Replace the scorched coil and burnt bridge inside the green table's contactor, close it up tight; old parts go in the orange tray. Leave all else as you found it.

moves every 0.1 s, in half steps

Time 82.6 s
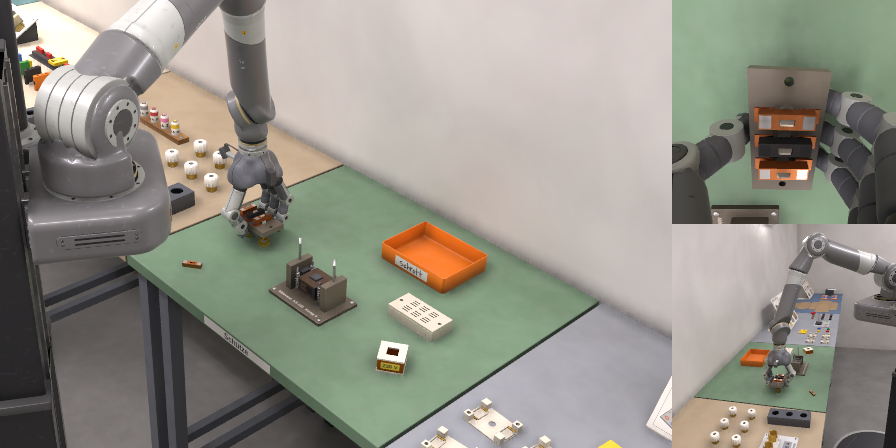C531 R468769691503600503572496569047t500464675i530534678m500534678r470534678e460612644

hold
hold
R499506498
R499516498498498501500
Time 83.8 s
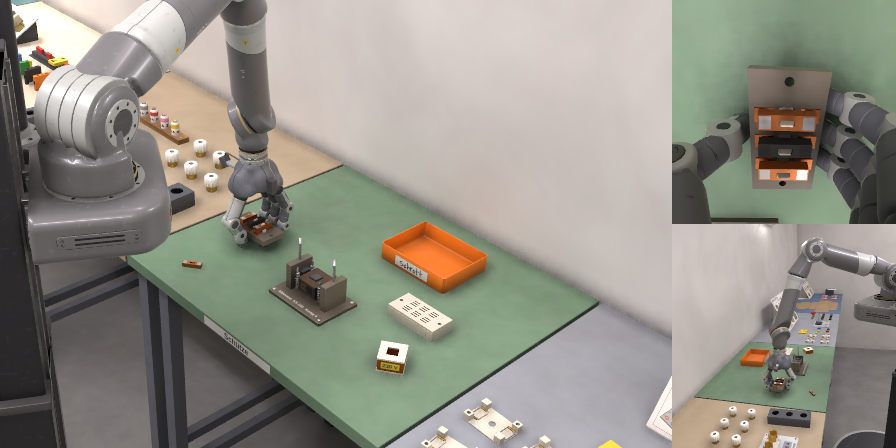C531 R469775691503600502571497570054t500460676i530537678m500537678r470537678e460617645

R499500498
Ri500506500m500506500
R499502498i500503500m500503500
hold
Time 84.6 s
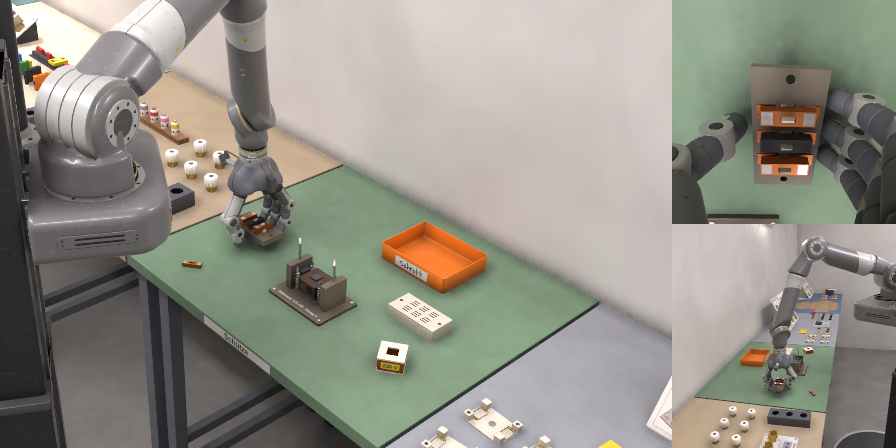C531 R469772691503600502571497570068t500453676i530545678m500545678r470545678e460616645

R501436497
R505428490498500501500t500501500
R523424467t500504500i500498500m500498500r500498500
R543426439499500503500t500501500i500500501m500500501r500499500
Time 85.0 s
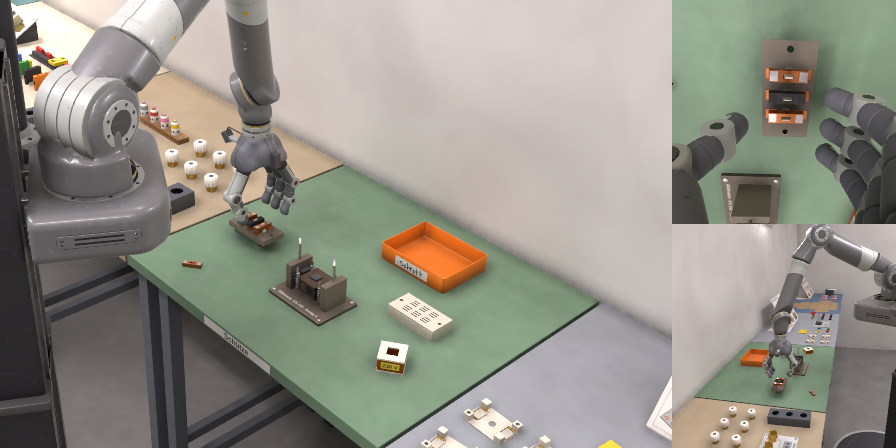C531 R472756685503600502571497570066t500455676i530544678m500544678r470544678e461603638

R558436415499502503500i500499500m500499500
R567448404
R568454401
R570456400497500503500
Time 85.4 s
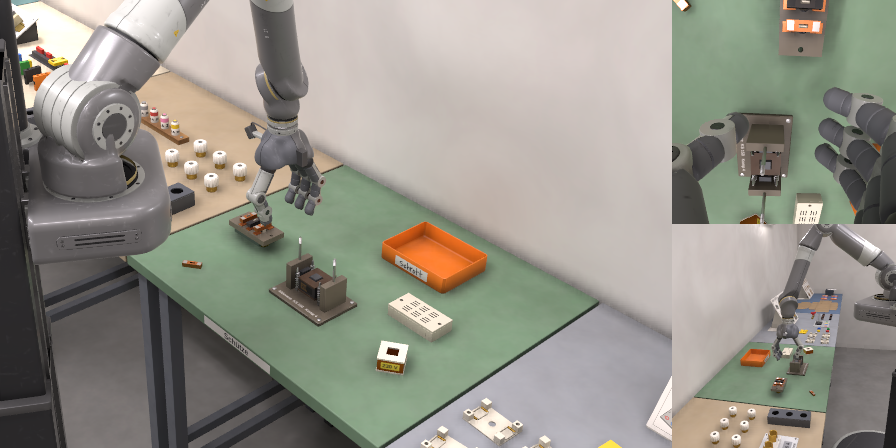C531 R486744664502600502572498570065t500455676i530543678m500544678r470544678e469589621

R569454399
R568460401
R559484413498502501500e536484431
R550510428e538504456
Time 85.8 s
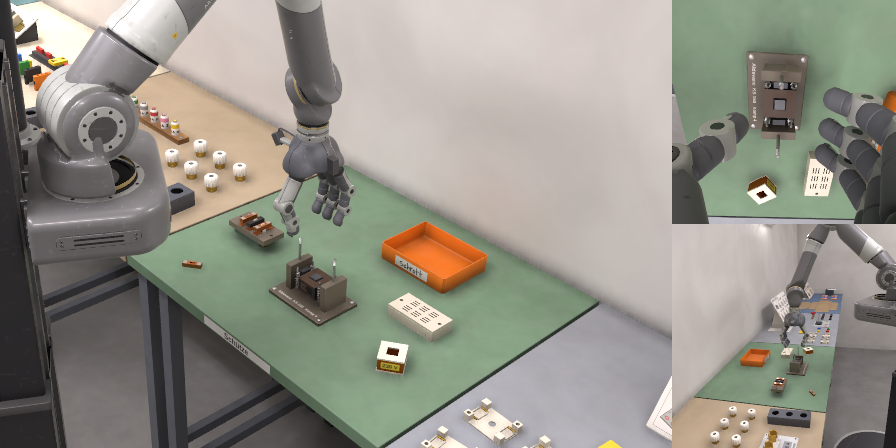C531 R500738643501600501572499569065t500455676i530543678m500543678r470544678e477582603

R530532458e530520490
R511540488498500501500e520528514
R500526500
hold
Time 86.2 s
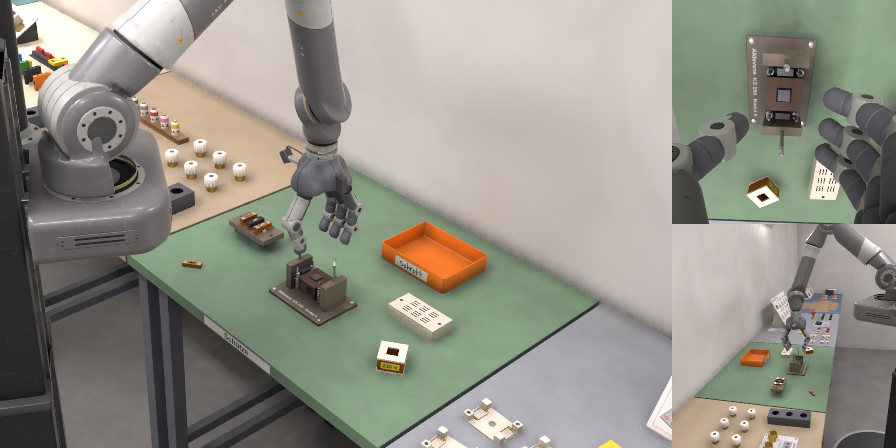C531 R503744640500600500572500569065t500455676i530543678m500543678r470544678e482586603

hold
hold
hold
R499500504
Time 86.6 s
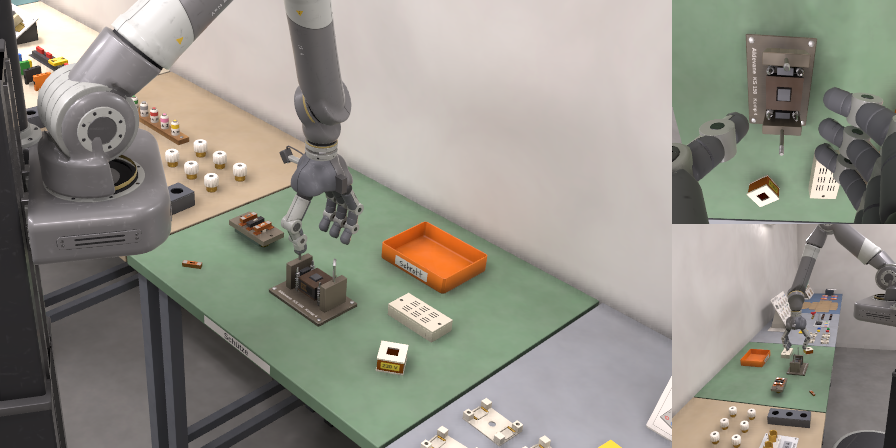C531 R503744640500600500572500569065t500455676i530543678m500543678r470544678e481586603

hold
hold
hold
R500520500
R499542498501502502500
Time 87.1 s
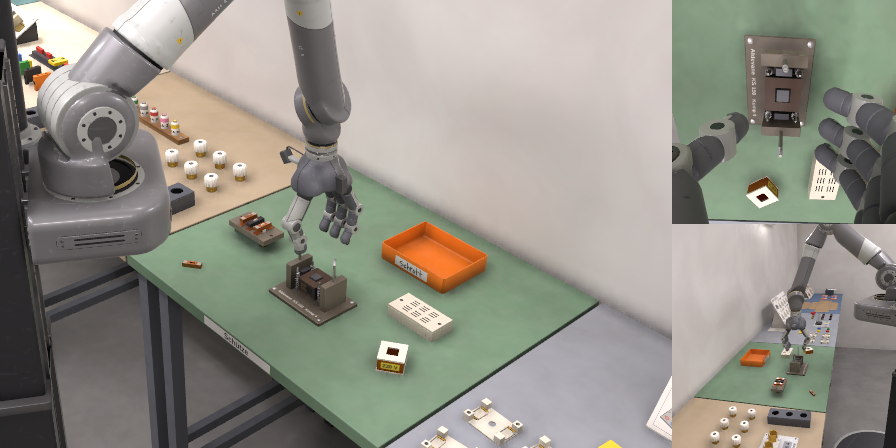C531 R503746640500600500572500569065t500455676i530543678m500543678r470544678e482587604

R500556500
R500562500
R499562498
R500560500
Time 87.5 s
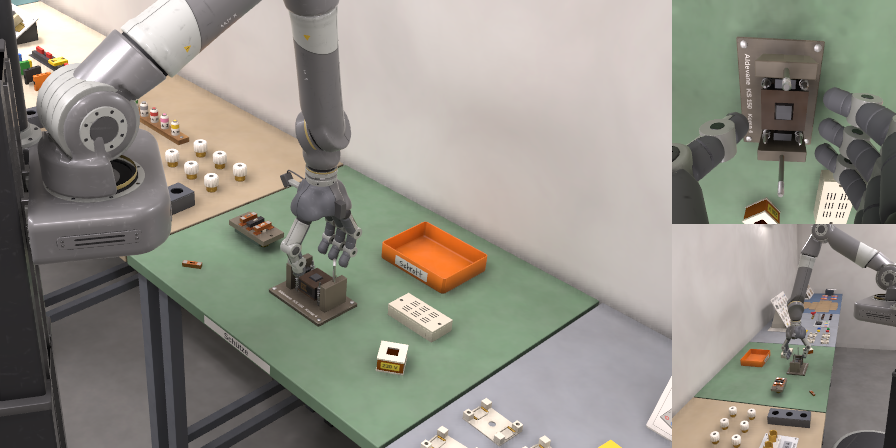C531 R502759640499600500573501568065t500455676i530543678m500543678r470544678e487597610

R500556500
R500546500t500504500i500496500m500496500r500496500
R499528498t500512500i500488500m500488500r500488500
R500512500t500512500i500488500m500488500r500488500
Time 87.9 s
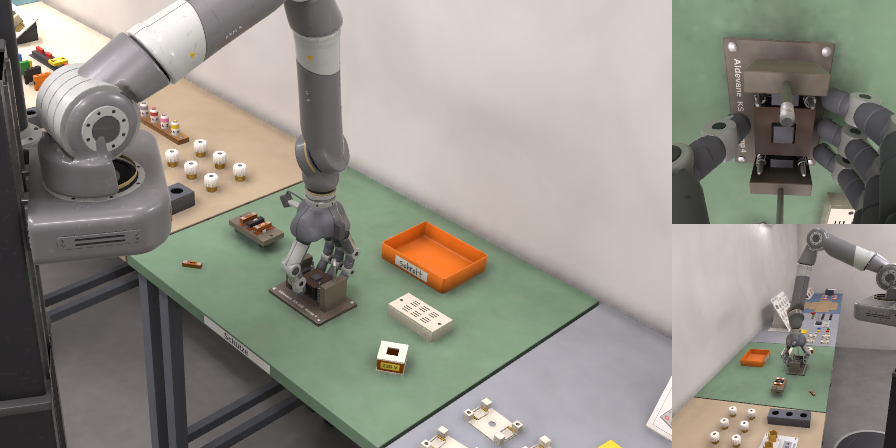C531 R502769640499600500573501568058t500458676i530539678m500539678r470540678e489606615

Rt500501500i500499500m500499500r500499500
Rt500503499i500500499m500499499r500500499
Rt500508498i500498499m500496499r500497499
Rt500514497i500493499m500493499r500493499
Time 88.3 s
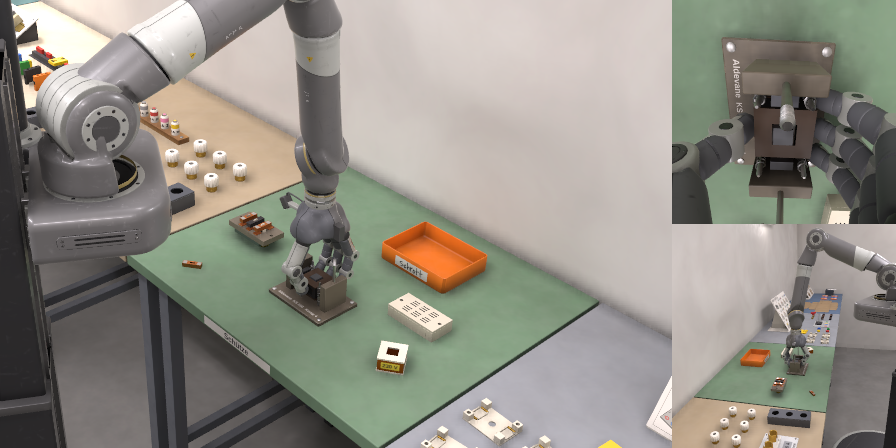C531 R502770640499600500573500568048t500464675i530534677m500535678r470534678e489606615

R500500500m500493499
Ri500494499m500492499r500494499
R500490500t500512497r500494499
R500474500
R500458500
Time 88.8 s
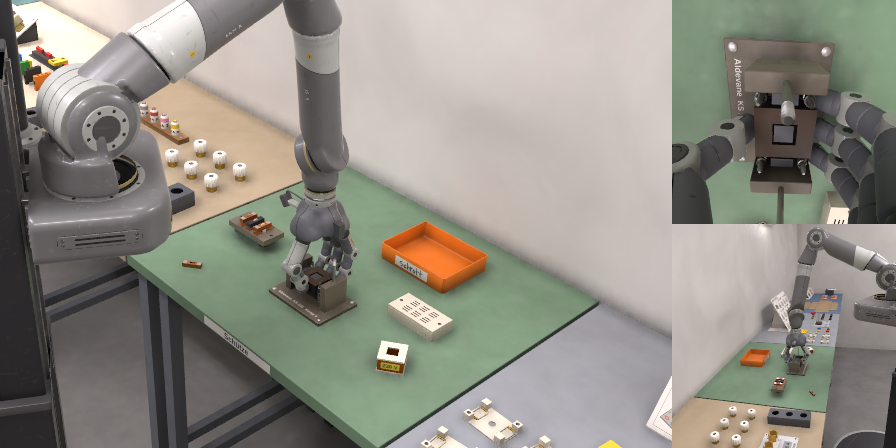C531 R502768640499600500573500568047t500464676i530533678m500535678r470534678e488604615

R500450500
R500444500
R500444500
R500436500
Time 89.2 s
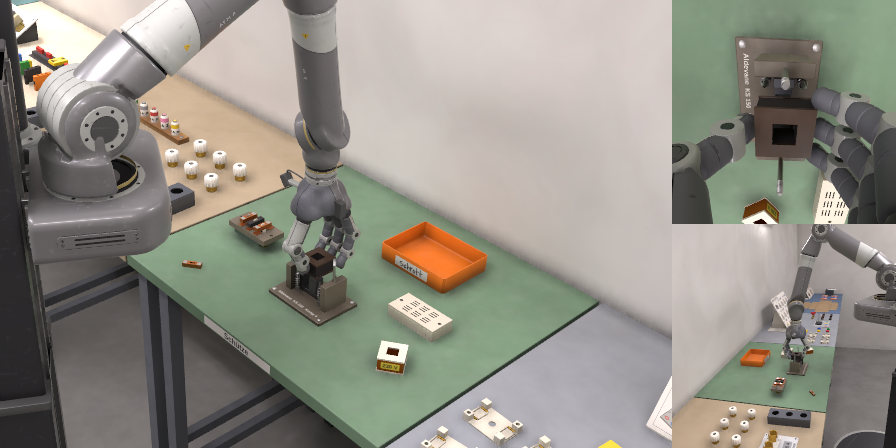C531 R503756641500600500573500568047t500464676i530533677m500535678r470534678e485594609

R499420498
R515416508500488500500
R544430523500466500500
R573462541500444500500
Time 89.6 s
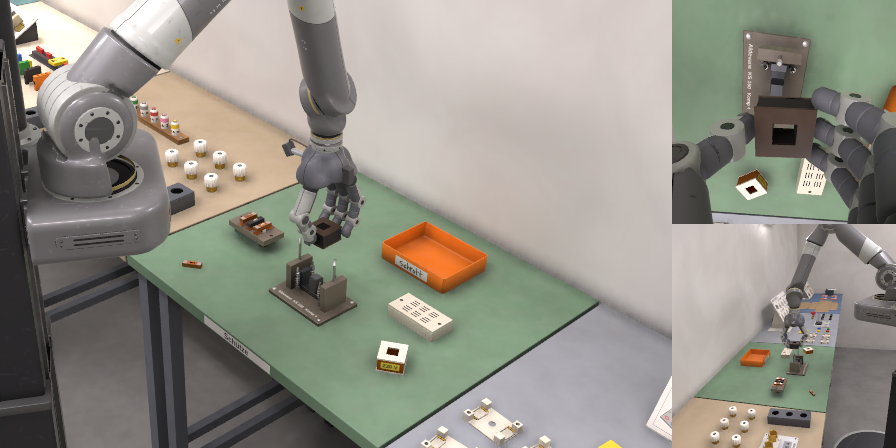C531 R506739643500600501564499577047t500464676i530533677m500535678r470534678e482584600

R596500552498430501500
R603522556498424501500
R601524557500424500500
R596522554502424499500e558586495
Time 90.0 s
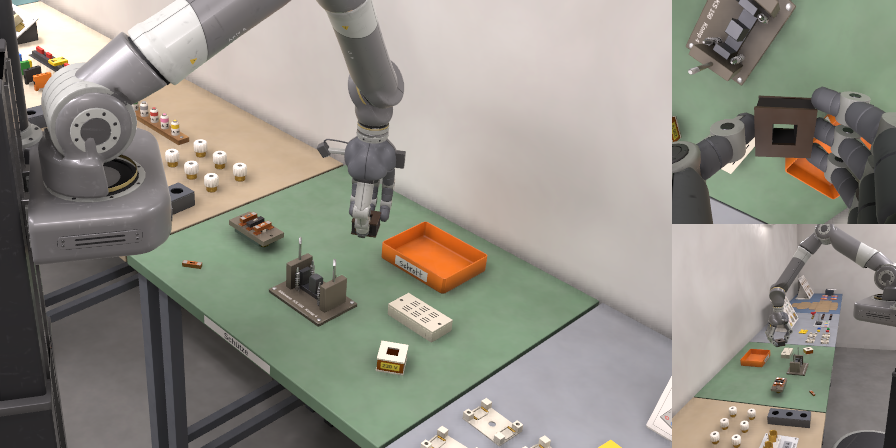C531 R529742654499600499513501599047t500464676i530533677m500535678r470534678e495599598

R591522552502428499500e552590497
R591522550502430499500
R586520549501434497500
R581518547503438497500
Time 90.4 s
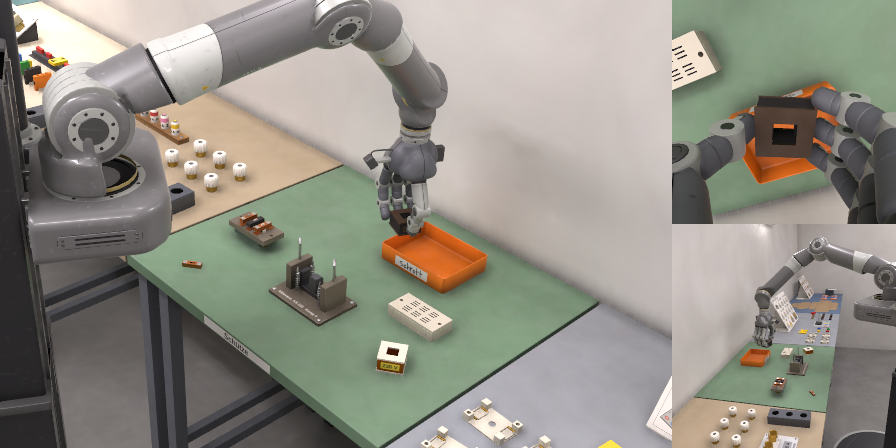C531 R549747665499600499460500592047t500464676i530533677m500535678r470534678e504620599

R571530542503446497500
R557552531501456497500
R535558522501472497500
R514548510501488497500
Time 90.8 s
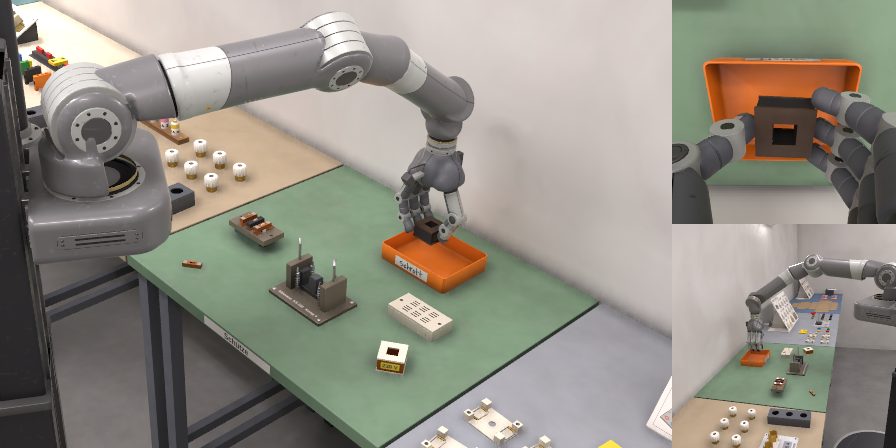C531 R561757672499600500433499574047t500464675i530533677m500535678r470534678e505640606

R505528503
R500510500
hold
hold
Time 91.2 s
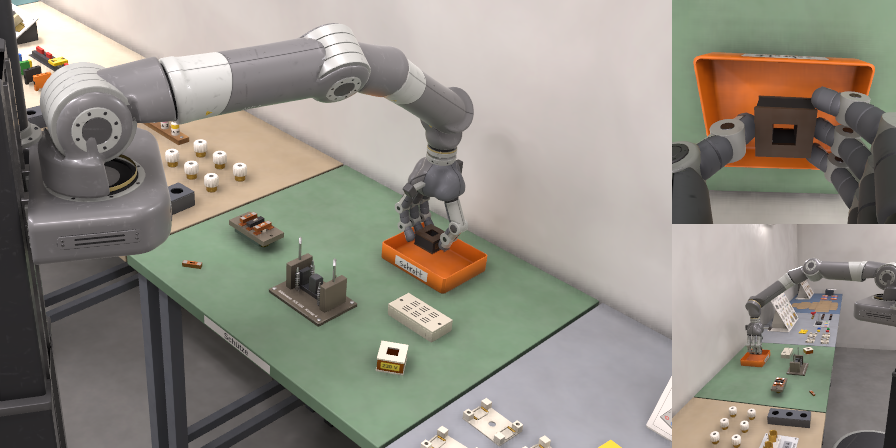C531 R562761672500600500432500573047t500464675i530533677m500535678r470534678e505643607

hold
hold
R499510496
R497524492500498500500
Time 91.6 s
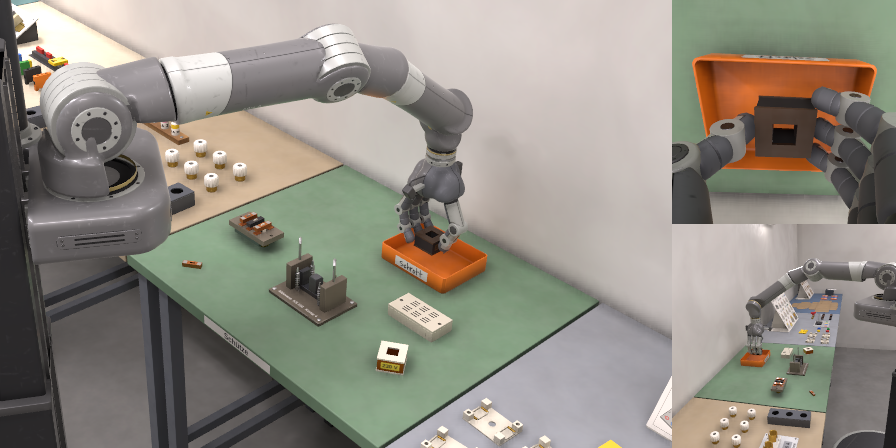C531 R561763672500600500432500573047t500464675i530533677m500535678r470534678e505644607

R498536494
R499538498
R498536501
R500530500t500509498i500496499m500494498r500495499
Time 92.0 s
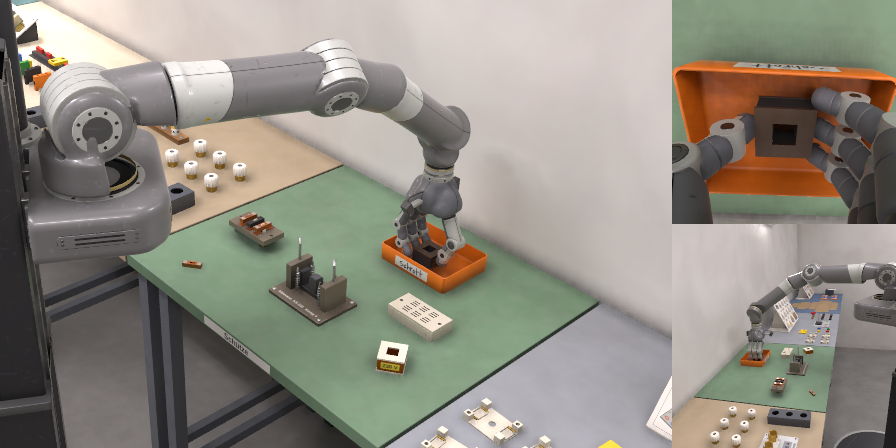C531 R561771672500600500431500573047t500464676i530533677m500535678r470534678e505650608

R500518500t500503500i500499500m500498500r500498500
R500508500t500499500i500501500m500501500r500501500
Rt500498500i500502500m500502500r500502500
Rt500497500i500504500m500503500r500504500
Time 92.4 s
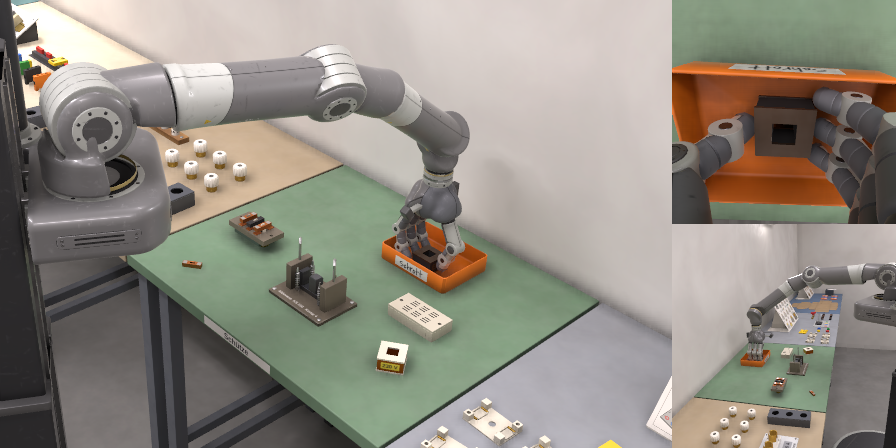C531 R561773672500600500431500573051t500462676i530535678m500537678r470535678e505653609

Rt500496500i500504500m500504500r500504500
Rt500495500i500506500m500505500r500505500
Rr500504500
Rt500497500m500502500
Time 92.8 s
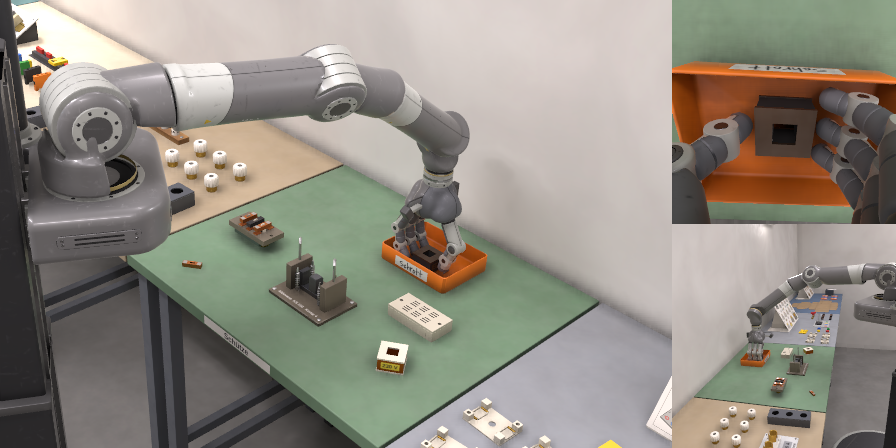C531 R561773672500600500431500573061t500457676i530540678m500541678r470540678e505653609

hold
R501500497r500501500
hold
hold
hold
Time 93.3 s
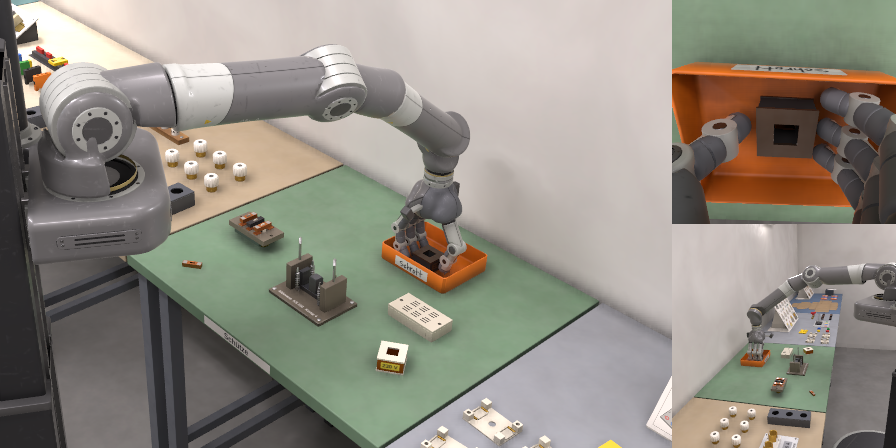C531 R561773671500600500431500573061t500457676i530541678m500541678r470541678e505653609

R498480501
R498458501
R499442498
R498436494500502500500t500497500i500503501m500502500r500502500
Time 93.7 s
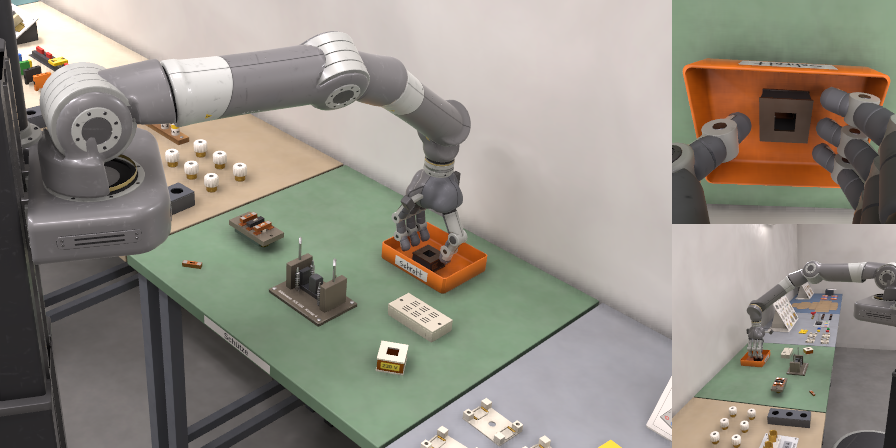C531 R561765671500600500431500573061t500457676i530541678m500541678r470541678e505645607

R493432473500510500500e513428462
R485436444498520501500t500498500i500502500r500502500
R478458410501530502500
R469482390501536502500
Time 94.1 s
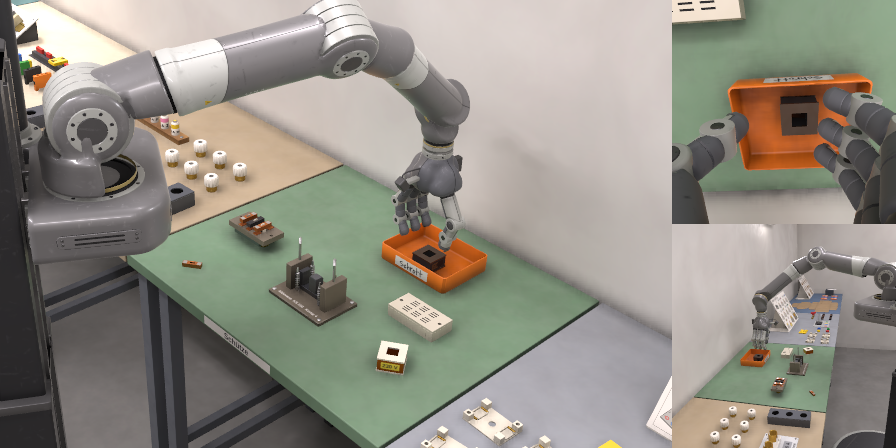C531 R558753660501600500442500582065t500455676i530543678m500543678r470543678e508627596

R466494381499540503500
R468494380499540503500
R469494382501540502500
R469494382500540500500
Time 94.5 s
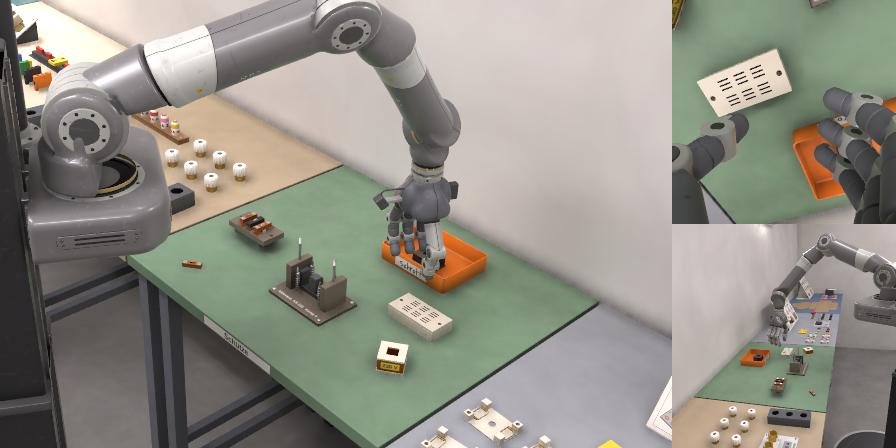C531 R551751633501600501470500595065t500455676i530543678m500543678r470543678e507611580

R467494382498540501500
R467494382499540503500
R469494382499540503500
R470500386499538503500
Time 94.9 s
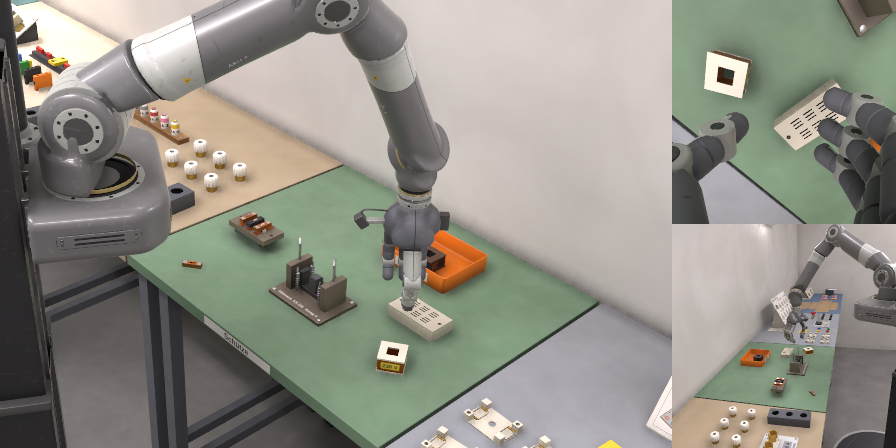C531 R543750607501600500501500600065t500455676i530543678m500543678r470543678e502599567

R475522407501532502500
R481544432500524500500
R490550463498512501500
R499542490
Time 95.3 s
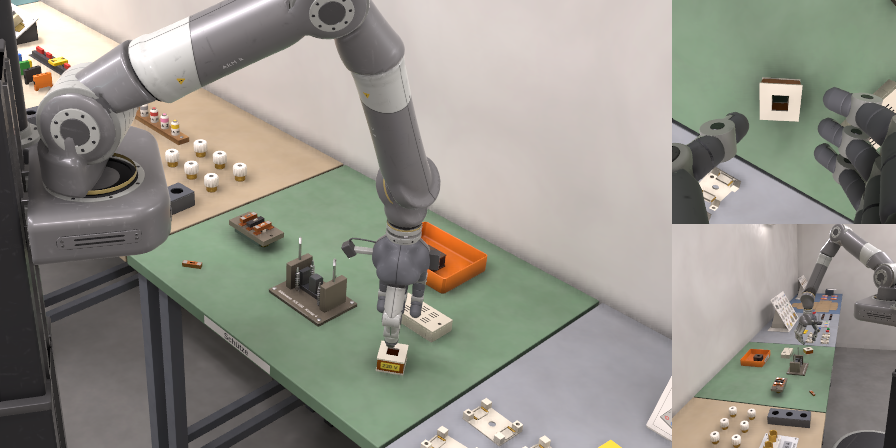C531 R539758591500600501519499598065t500455676i530543678m500543678r470543678e503601562

R500522500
hold
hold
R500500500
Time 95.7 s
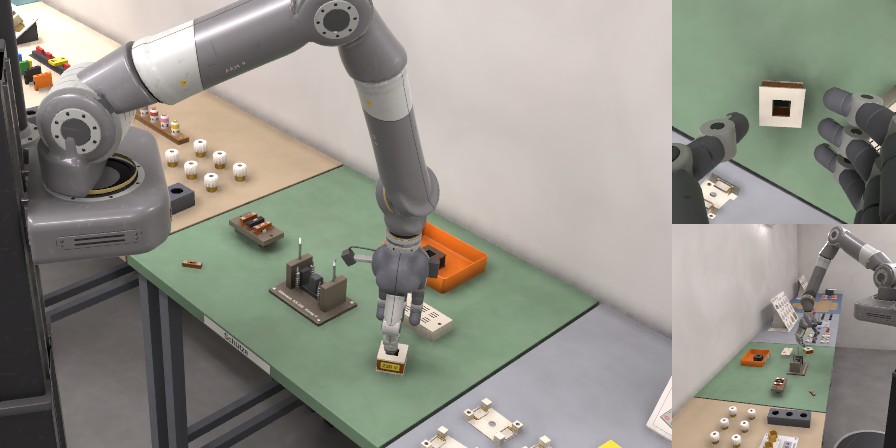C531 R539760591500600500519500598065t500455676i530543678m500543678r470543678e504603563

hold
hold
R499514498500502500500
R499530498e512526498
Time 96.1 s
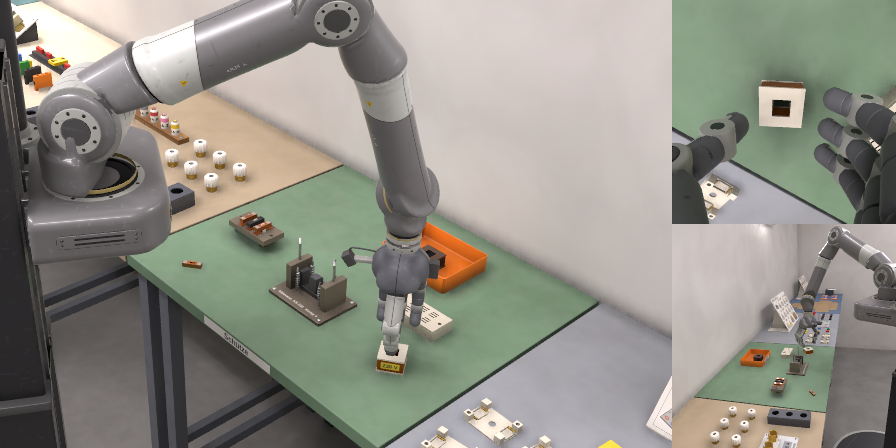C531 R539762591500600500520500598065t500455676i530543678m500543678r470543678e505604564

R499542498e517536501
R501546497500500500500e516534509
R499542498
R500534500t500504500i500496500m500496500r500496500
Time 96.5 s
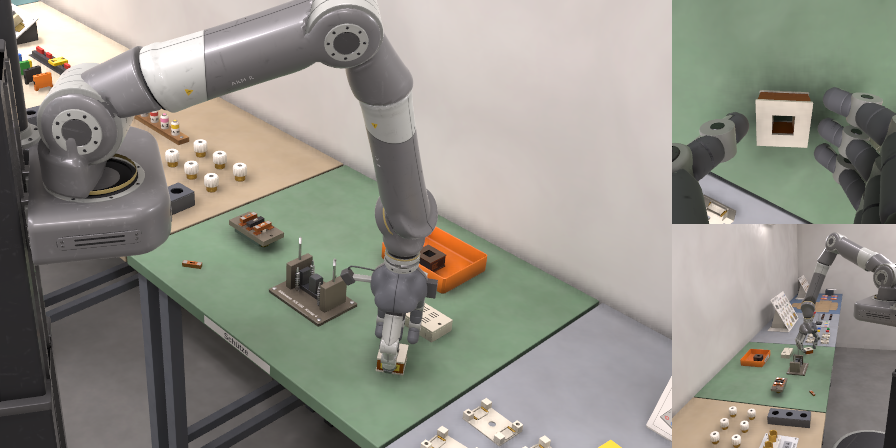C531 R538771591500600500520500598065t500455676i530543678m500543678r470543678e509612565

R502520499t500512500i500488500m500488500r500488500
R500510500t500512500i500488500m500488500r500488500
Rt500501500i500499500m500499500r500499500
Rt500504499i500499500m500498500r500499500
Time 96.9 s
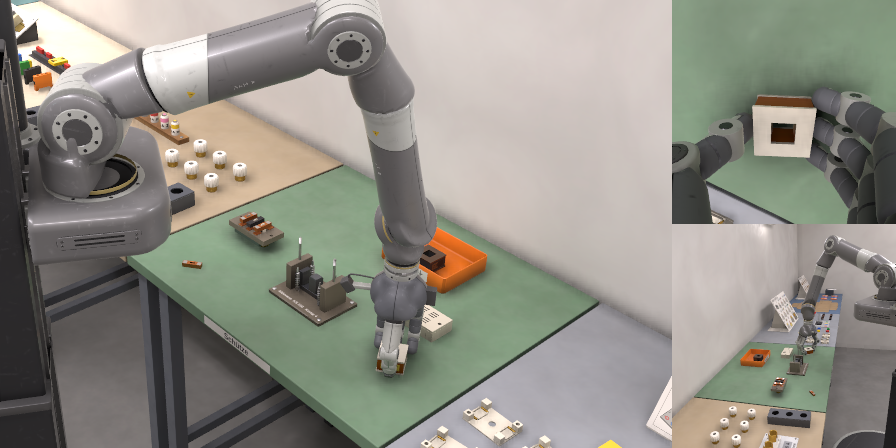C531 R539774591500600500520500598051t500461676i530535678m500535678r470535678e509614566

Rt500509498i500497499m500496499r500498499
Rt500513497i500494499m500493499r500494499
R500496500m500493498
R500478500t500513497i500493499m500491498r500494499
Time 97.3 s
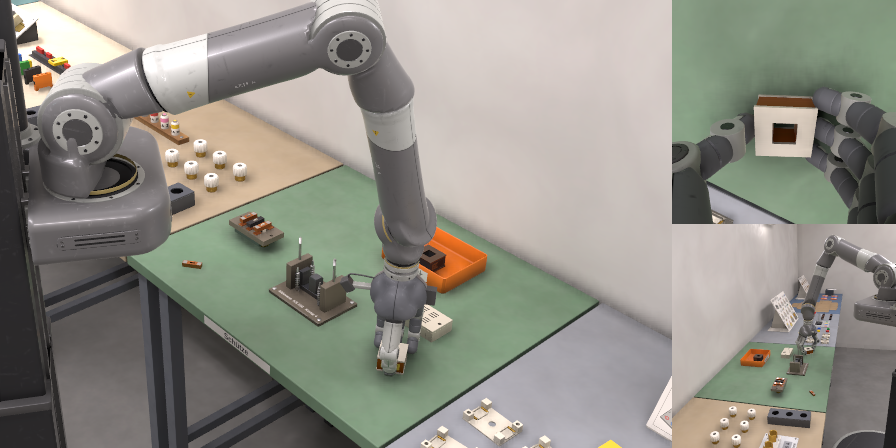C531 R539774591500600500520500598047t500464676i530534678m500535678r470533678e509614566

R500456500
R497426503500502500500m500491498
R491406510500504500500
R470410537500514500500
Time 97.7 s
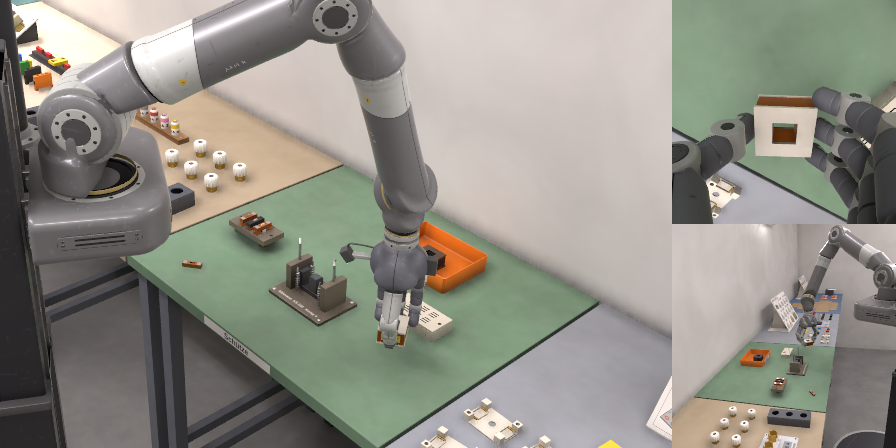C531 R537757593501600500523500597047t500464676i530533678m500535678r470533678e504602563

R449428568499524503500
R436444591499530503500
R431456597500534500500
R427460596500534500500
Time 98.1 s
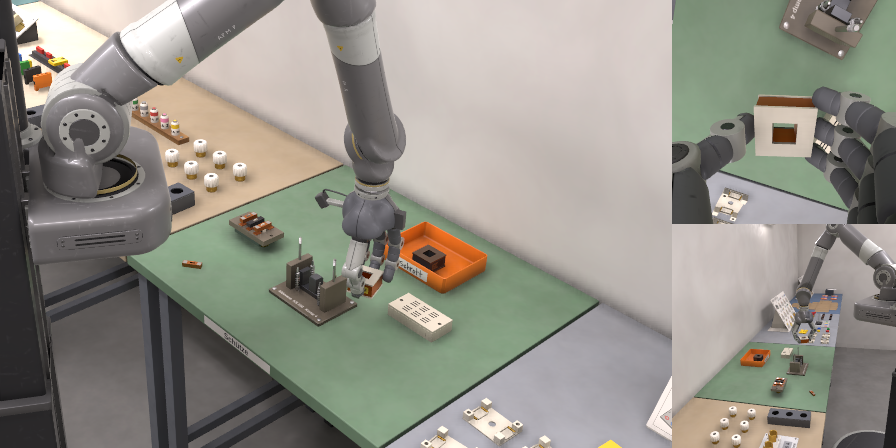C531 R523745613500600500546500589047t500464676i530534678m500535678r470533678e494589577

R427460596501534502500
R429460596501534502500
R430464593500534500500
R437492582500530500500
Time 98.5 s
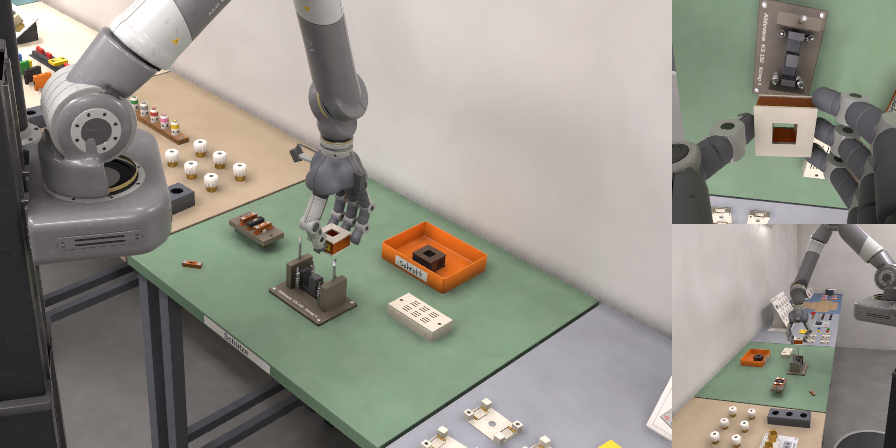C531 R507737634501600500567500574047t500464676i530534678m500535678r470533678e482581593

R452526565501522502500
R476560535501512502500
R495578510
R500570500
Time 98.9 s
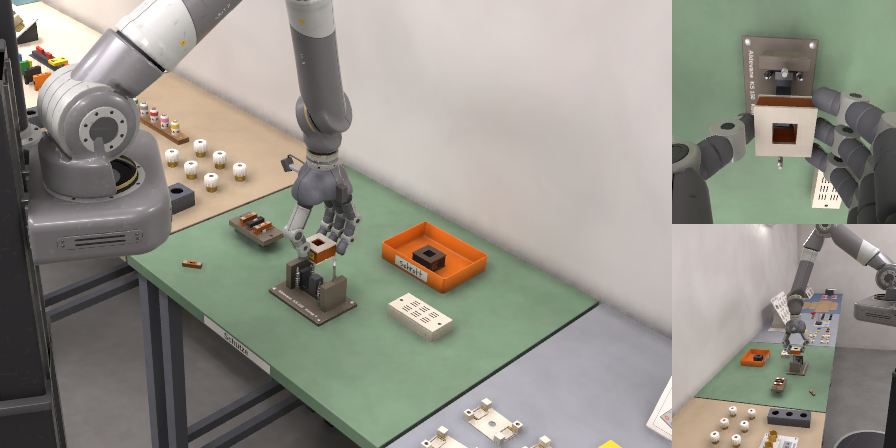C531 R503751640499600499573501568047t500464676i530534678m500535678r470533678e483590606

R499550498
R499524498
hold
hold
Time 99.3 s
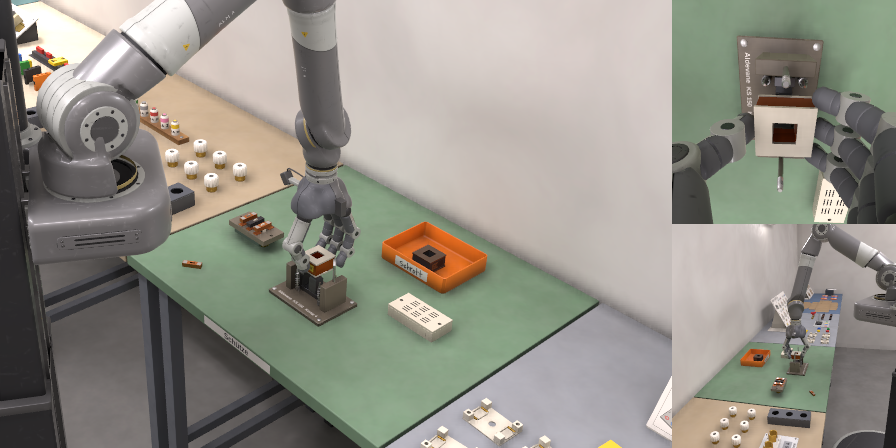C531 R503756640500600500573500569047t500464676i530534678m500535678r470533678e485595610

hold
hold
R500500500
R499502498501502497500
R499506498
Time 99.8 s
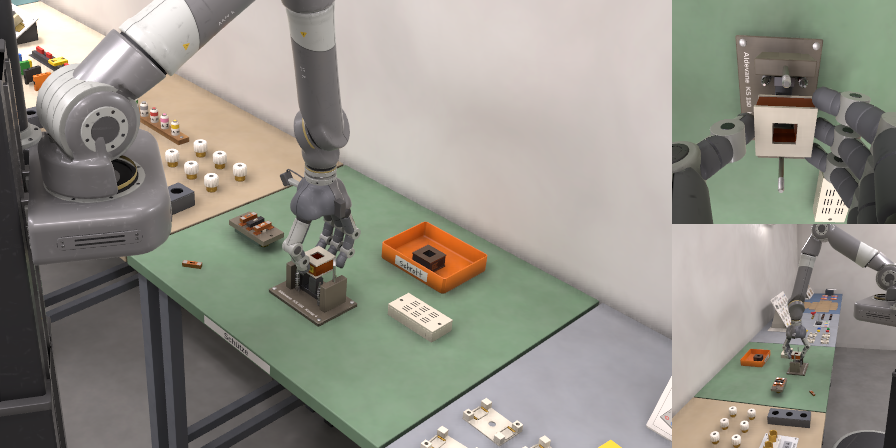C531 R503757640501600500573499568047t500464676i530534678m500535678r470533678e485595610

R497508499
R500508500
R500508500
R500510500
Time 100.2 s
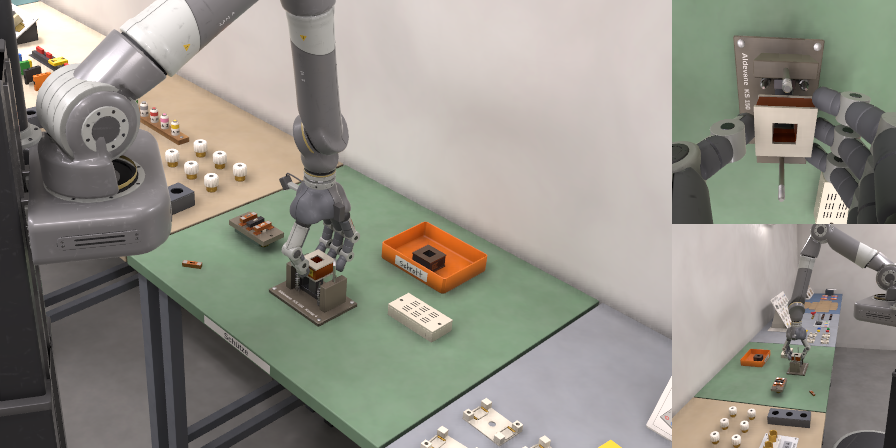C531 R502759640501600500573499568047t500464676i530534678m500535678r470533678e485596612

R499510498
R499508498
R500508500
R500508500
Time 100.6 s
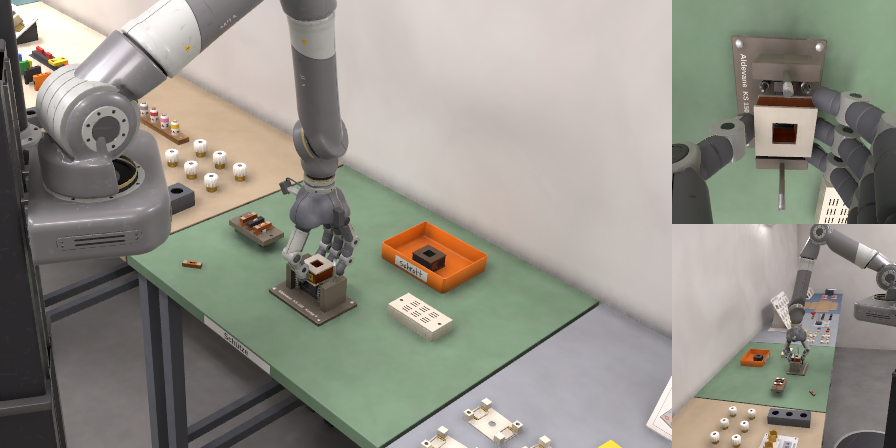C531 R503762640501600500573499568047t500464676i530534678m500535678r470533678e485598613

R500508500
R500508500
R500508500
R500508500
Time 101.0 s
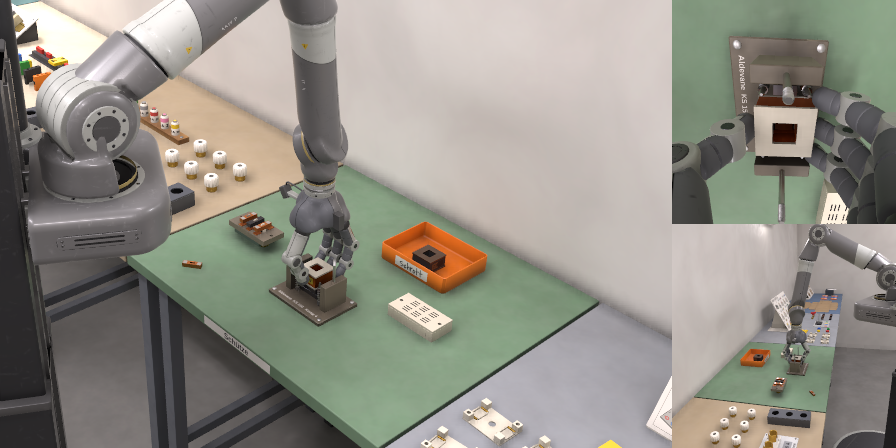C531 R503764640501600500573499568047t500464676i530534678m500535678r470533678e486600614

R500510500
R499510498
R499510498
R499512498
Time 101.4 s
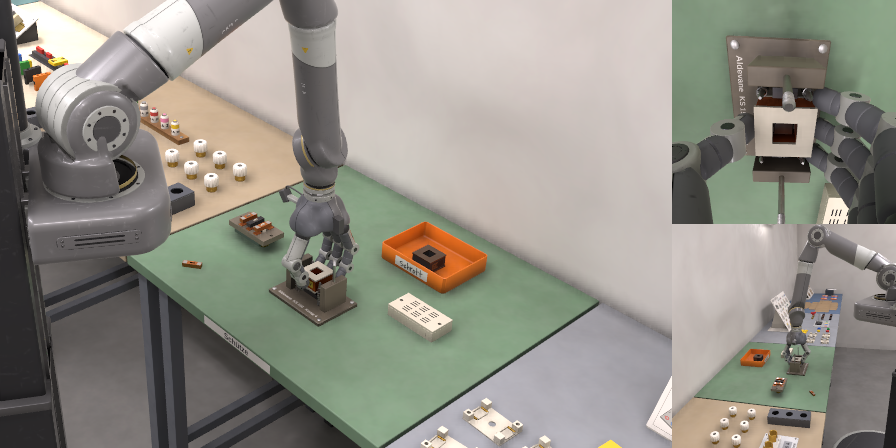C531 R503766640501600500573499568047t500464676i530533678m500535678r470533678e486602615

R500510500
R500510500
R500510500
R500510500
